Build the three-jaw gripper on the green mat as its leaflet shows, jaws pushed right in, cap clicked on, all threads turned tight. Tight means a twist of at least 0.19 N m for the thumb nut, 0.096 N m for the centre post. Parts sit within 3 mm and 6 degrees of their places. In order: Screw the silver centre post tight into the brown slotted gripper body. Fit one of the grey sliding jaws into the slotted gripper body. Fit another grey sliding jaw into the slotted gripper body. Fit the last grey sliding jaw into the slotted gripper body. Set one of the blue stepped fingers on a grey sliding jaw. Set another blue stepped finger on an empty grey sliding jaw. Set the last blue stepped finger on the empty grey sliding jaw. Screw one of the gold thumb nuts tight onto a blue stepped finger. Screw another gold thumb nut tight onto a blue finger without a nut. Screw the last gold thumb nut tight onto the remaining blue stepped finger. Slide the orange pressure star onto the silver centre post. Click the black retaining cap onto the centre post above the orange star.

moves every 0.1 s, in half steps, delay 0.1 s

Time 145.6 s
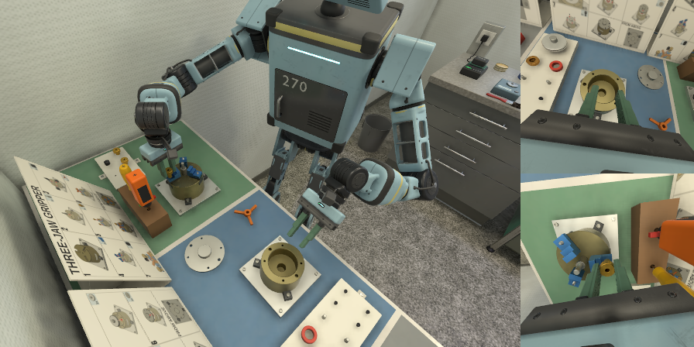C546 R436660400500600499445500417024e436622475 L532656337444565449433500574032e630651387

R498500501501388502500e490478503
R498500501501386502500
R499498498500386500500
R500500500500388500500
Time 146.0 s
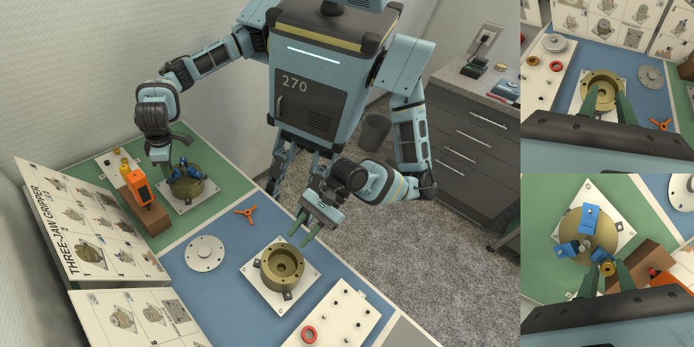C546 R436660401500600500535500406031e434618476 L532656337444565449433500574032e630651387

R500500500500388500500
R500500500500386500500
R499498498498388501500e491482502
R499498498498388501500
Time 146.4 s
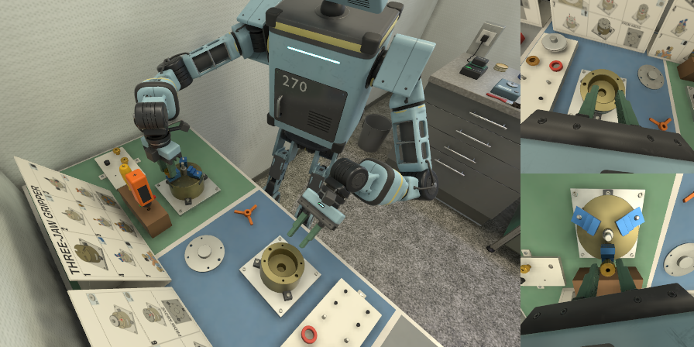C546 R436660401501600500589499454031e433616476 L532656337444565449433500574032e630651387

R500500500501388502500
R500500500501386502500
R500500500500386500500
R500500500500388500500
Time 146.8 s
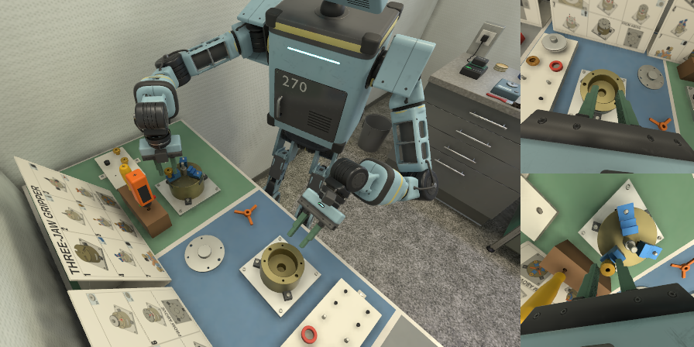C546 R436660400500600500594500534031e432613476 L532656337444565449433500574032e630651387

R500500500500388500500e494484502
R500500500498388501500
R500498500498386501500
R500498500501388502500
